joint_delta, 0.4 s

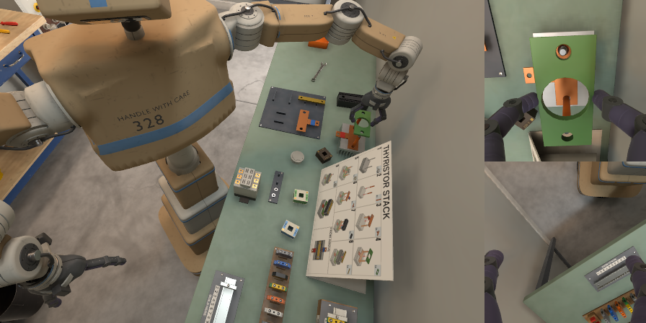R joints -31 140 24 127 -50 22 69, 313 -352 290, 0 0 -100, 0 100 0, 126, tips 0 -74 146, 0 74 147. L joints 78 72 -92 52 -77 5 -71, 305 652 142, 0 0 -100, 78 63 0, 54, tips 0 36 146, 0 -35 147. Torso joints 667. Base. Camera 567 -106 918, -43 29 -86, 57 82 -1

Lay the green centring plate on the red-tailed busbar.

R499500500499500500500500 L464490498491537513505485t500493499i500510499 B500500500
